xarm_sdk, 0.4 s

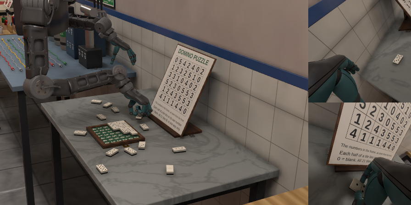R 432 -117 26, 0 -1 -100, 98 -19 0, 11, tips 17 28 107, 18 64 108, 6 44 68, -10 41 60. L 295 352 155, 0 0 -100, -100 0 0, 96, tips 15 12 123, 21 -106 124, 4 -106 125, -13 -107 122. Camera 586 -1941 755, -5 94 -34, 100 6 2
right.set_servo_cartesian([431.9, -116.9, 26.0, -179.9, 0.6, 79.3])
right.set_gripper_position(93)
right.move_thumb(17.3, 28.3, 106.7)
right.move_index(17.5, 63.9, 108.3)
right.move_middle(6.3, 43.7, 68.1)
right.move_ring(-9.9, 40.5, 60.1)
left.set_servo_cartesian([295.4, 352.4, 154.8, -180.0, 0.0, -90.0])
left.set_gripper_position(850)
left.move_thumb(15.0, 12.0, 123.1)
left.move_index(21.1, -105.7, 124.2)
left.move_middle(4.0, -106.2, 125.3)
left.move_ring(-12.6, -106.9, 121.5)

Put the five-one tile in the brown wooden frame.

right.set_servo_cartesian([400.6, -137.1, 47.1, -179.6, 0.7, 106.6])
right.set_gripper_position(4)
right.move_thumb(17.3, 33.1, 104.2)
right.move_index(18.6, 56.1, 105.5)
right.move_middle(6.3, 43.7, 63.7)
right.move_ring(-9.9, 41.5, 57.1)
left.set_servo_cartesian([295.2, 352.2, 154.7, -180.0, 0.0, -90.0])
